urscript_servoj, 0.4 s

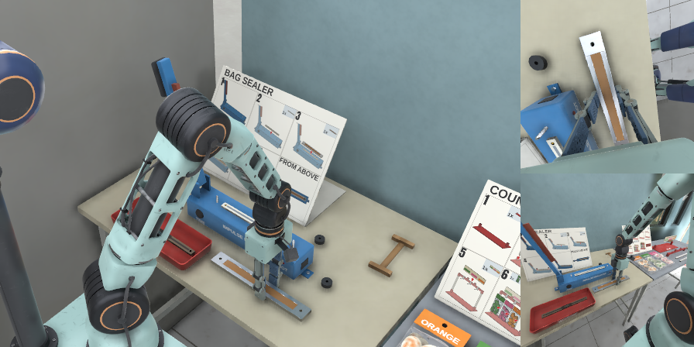R joints 33 22 23 129 -16 32 -85, 387 -79 23, -1 0 -100, -100 5 1, 37. Torso joints 286. Base. Camera -425 -657 1143, 63 47 -62, 61 -80 1
servoj([0.5724, 0.3863, 0.4006, 2.2434, -0.2845, 0.5639, -1.4766])
rq_move(186)
set_torso([0.286])
set_base([0.000, 0.000, 0.0000])

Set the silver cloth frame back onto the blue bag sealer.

servoj([0.6100, 0.3156, 0.4393, 2.2302, -0.2276, 0.6412, -1.5270])
rq_move(203)
